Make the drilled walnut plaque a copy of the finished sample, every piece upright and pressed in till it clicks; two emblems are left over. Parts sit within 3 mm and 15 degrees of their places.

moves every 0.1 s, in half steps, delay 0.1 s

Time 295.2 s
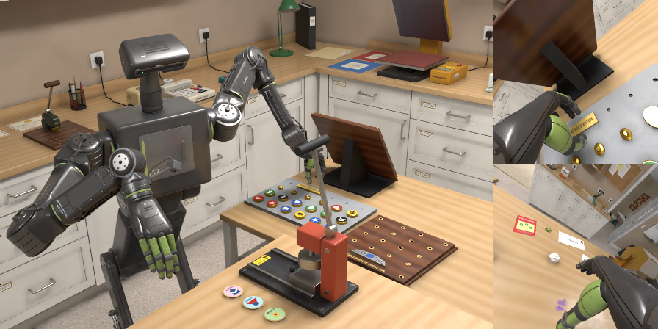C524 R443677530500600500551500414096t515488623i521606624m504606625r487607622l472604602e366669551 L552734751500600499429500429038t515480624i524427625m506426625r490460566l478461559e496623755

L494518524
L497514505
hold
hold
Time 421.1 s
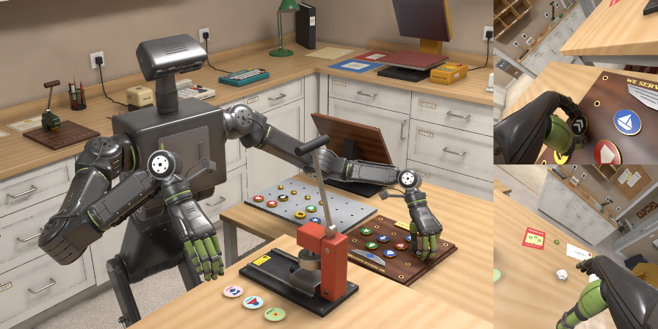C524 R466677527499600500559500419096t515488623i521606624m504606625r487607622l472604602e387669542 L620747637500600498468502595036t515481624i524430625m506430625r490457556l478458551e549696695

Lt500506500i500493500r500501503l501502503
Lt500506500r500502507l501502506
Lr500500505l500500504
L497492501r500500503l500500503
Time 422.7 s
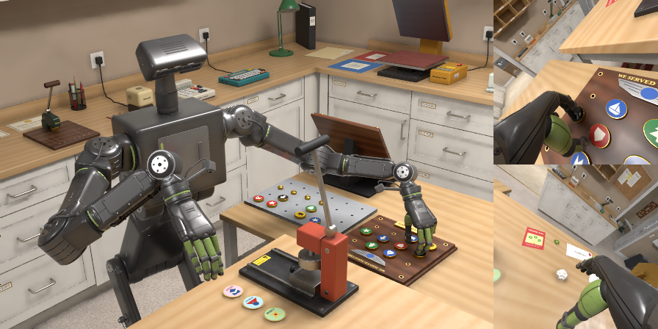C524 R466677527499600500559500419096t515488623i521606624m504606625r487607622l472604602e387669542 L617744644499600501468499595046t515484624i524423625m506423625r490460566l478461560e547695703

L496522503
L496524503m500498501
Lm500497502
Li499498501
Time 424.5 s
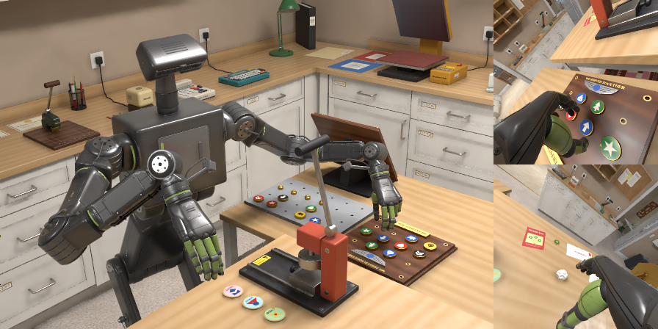C524 R466677527499600500559500419096t515488623i521606624m504606625r487607622l472604602e387669542 L595734663500600501477499597051t515486624i524420625m507420626r490460566l479461560e529698730

L403500583499514502500
L403500583500514500500
L401500582502512501500
L400500584501512503500
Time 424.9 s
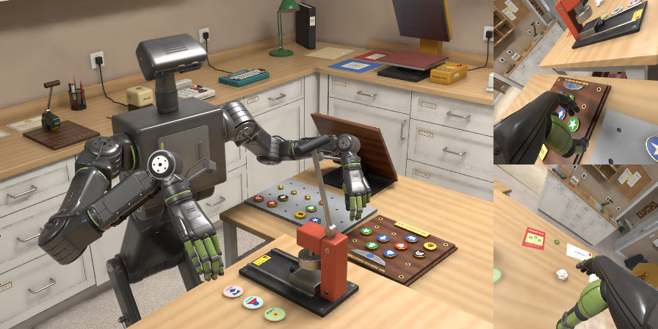C524 R466677527499600500559500419096t515488623i521606624m504606625r487607622l472604602e387669542 L572734683500600501487499599051t515486624i524420625m507420626r490460566l479461560e508701741

L403500583499514502500
L403500583500514500500
L401500582500512500500
L401500582499512502500
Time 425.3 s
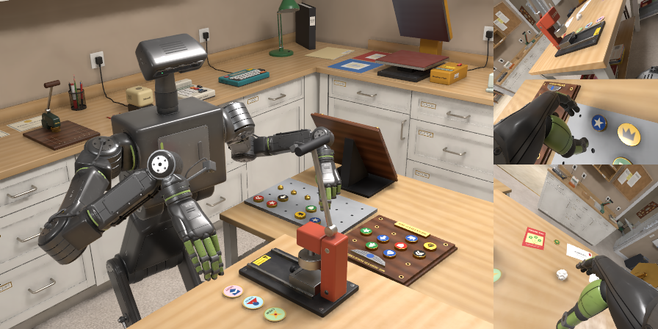C524 R466677527499600500559500419096t515488623i521606624m504606625r487607622l472604602e387669542 L551734701500600501496499600051t515486624i524420625m507420626r490460566l479461560e485700747

L403500583501512503500
L403502583502512501500
L404502582500514500500
L404502582499514502500
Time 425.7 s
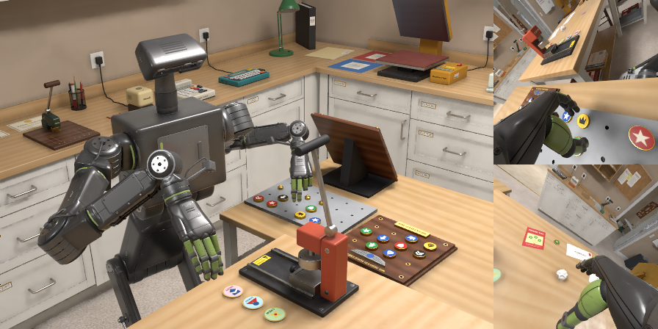C524 R466677528499600500559500419096t515488623i521606624m504606625r487607622l472604602e387669542 L530734719500600501505499600051t515486624i524420625m507420626r490460566l479461560e462694748

L408504579499512502500
L411506576500510500500
L424510565500508500500
L439514551e464492482
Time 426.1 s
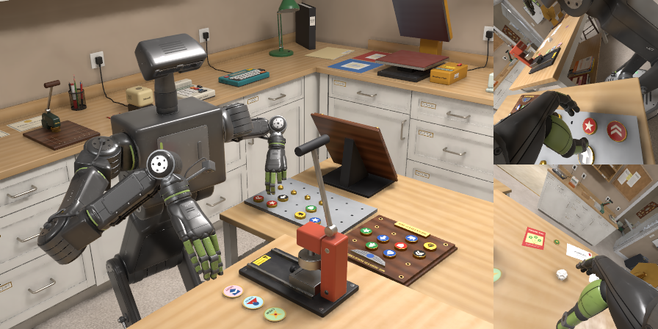C524 R465677528500600500559500419096t515488623i521606624m504606625r487607622l472604602e387669542 L509734736501600500515499599051t515486624i524420625m507420626r490460566l479461560e445686745

L462518531
L483518514
L498514503
hold
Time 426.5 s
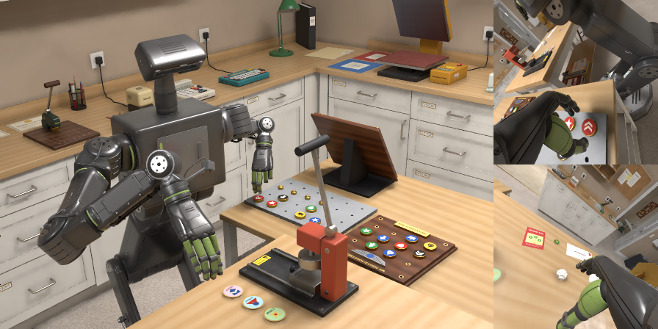C524 R465677528500600500559500419096t515488623i521606624m504606625r487607622l472604602e387669542 L500738744501600500516500599051t515486624i524420625m507420626r490460566l479461560e440685742

hold
hold
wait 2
L501500498
L504500497
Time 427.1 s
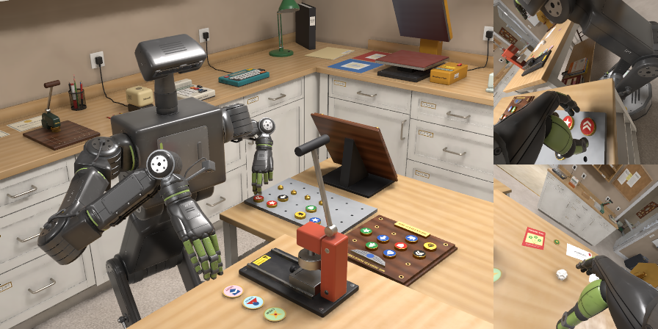C524 R465677528500600500559500419096t515488623i521606624m504606625r487607622l472604602e387669542 L500739744500600501516499599051t515486624i524420625m507420626r490460566l479461560e440686742

hold
hold
L500500500
L499508497500502500500e499496502
L497518496e499496502
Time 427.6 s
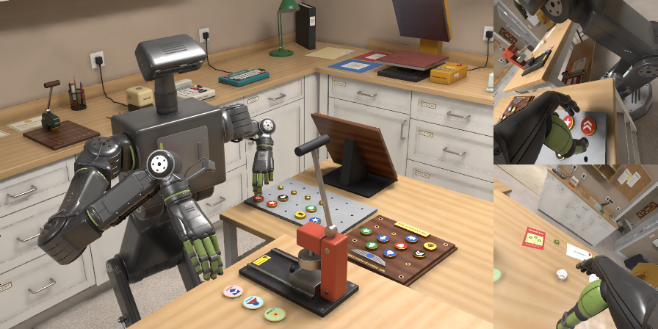C524 R465677528500600500559500419096t515488623i521606624m504606625r487607622l472604602e387669542 L501739744500600501517499599051t515486624i524420625m507420626r490460566l479461560e440686742

L497526496
L498532495e501502498
L500530496e502498501
L501524498e502500501
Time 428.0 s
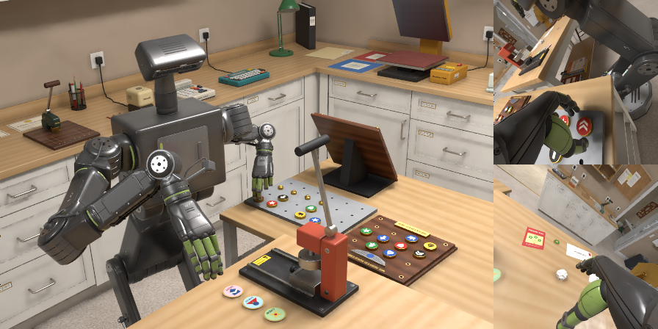C524 R465677528500600500559500419096t515488623i521606624m504606625r487607622l472604602e387669542 L500745743500600500517500598051t515486624i524420625m507420626r490460566l479461560e440686742

L500516500e502502501
L500508500
Lm500501500
L500506500
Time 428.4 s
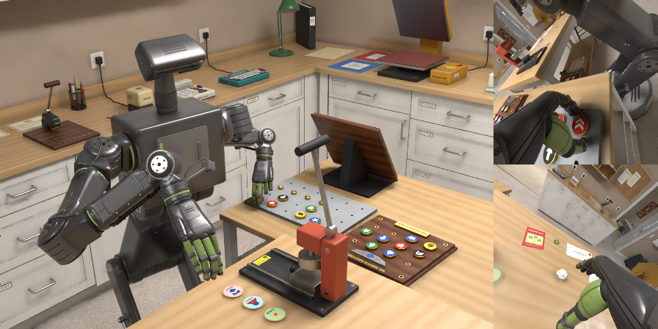C524 R465677527500600500559500419096t515488623i521606624m504606625r487607622l472604602e387669542 L500748743501600500518500598051t515486624i524420625m507420625r490460566l479461560e441686742

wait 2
Lt500488500i500512500m500512500
hold
Li500512500m500512500
Lt501490500
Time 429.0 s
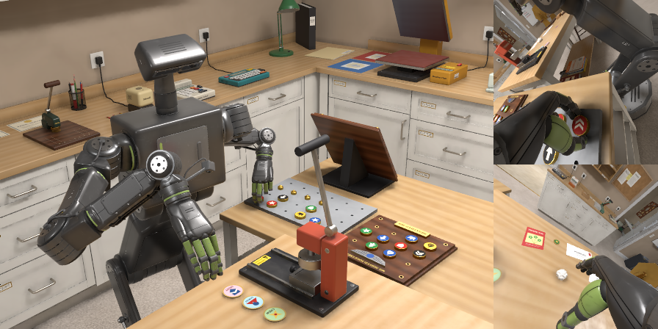C524 R465677527500600500559500419096t515488623i521606624m504606625r487607622l472604602e387669542 L500748743500600501517499598038t514481625i524427626m507429625r490460566l479461560e441686742

Lt501497499i500502499m500500499
Lt501491498i499504499m500502499r500500499l500499498
Lt502486497i499507498m499505498r500500497l501500497
Lt502484497m499506498l501499497
Li499508498m500507498r500500497l501499497
L501506498r500500497
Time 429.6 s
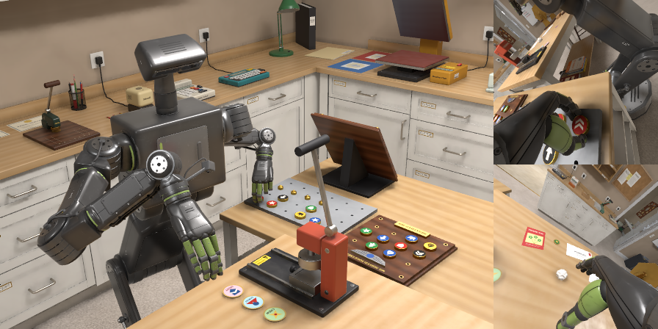C524 R465677527500600500559500419096t515488623i521606624m504606625r487607622l472604602e387669542 L500748743500600501517499598033t514479624i524430625m506432625r490460563l479461557e441686742

Ll500500498
Lt501485497r500500497l500500498
hold
Lr500499497l500499498
hold
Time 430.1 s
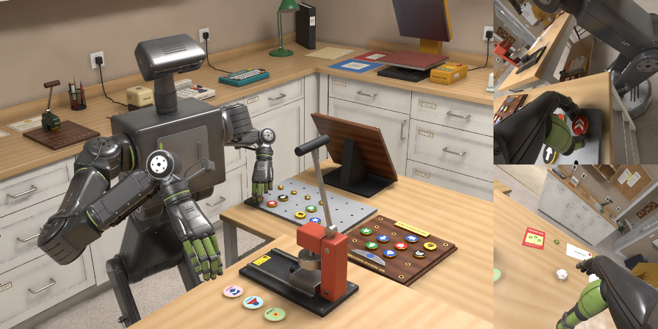C524 R465677527500600500559500419096t515488623i521606624m504606625r487607622l472604602e387669542 L500748743500600501517499598032t515479624i524431625m507433625r490460560l479460554e441686742

hold
L501498498r500499499l500499498
L501488498
L501472498t501487498i499507499m500505499r500499499e497498498
L501458498t501490498i499506499m500504499r499499499e496502495
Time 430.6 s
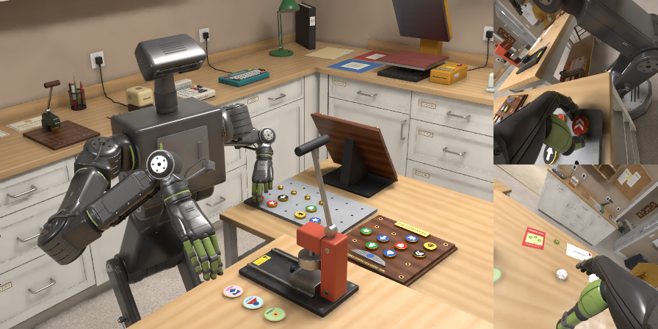C524 R465677528500600500559500419096t515488623i521606624m504606625r487607622l472604602e387669542 L500748743500600501517499598032t514479624i524431625m507433625r490459557l478458551e441685742

L518454487r499499499e507502504
L544452470
L572460453
L593472440500502500500
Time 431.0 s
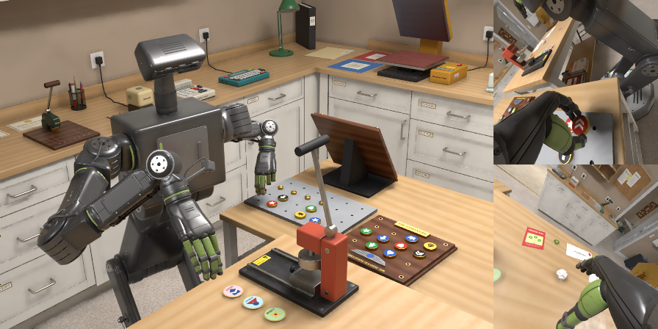C524 R465677528500600500559500419096t515488623i521606624m504606625r487607622l472604602e387669542 L504738740501600501517499598033t514479624i524430625m507432625r490458556l478458551e442685744

L604484432
L606492429500502500500
L607494427t501488498m499505498r500499500
L607496427t501486498i499507499m499506498
